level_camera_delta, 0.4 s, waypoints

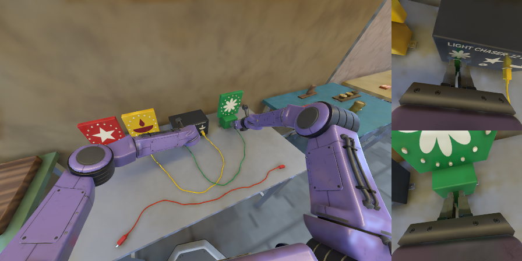R 245 561 652, -27 67 69, 93 0 36, 13. L -78 560 525, -24 74 62, 93 0 36, 13. Base. Head -9 44. Camera 1413, 0 69 73, 100 0 0

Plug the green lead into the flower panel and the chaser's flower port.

R498500504501500501487 L498500504502500500487 B501500502
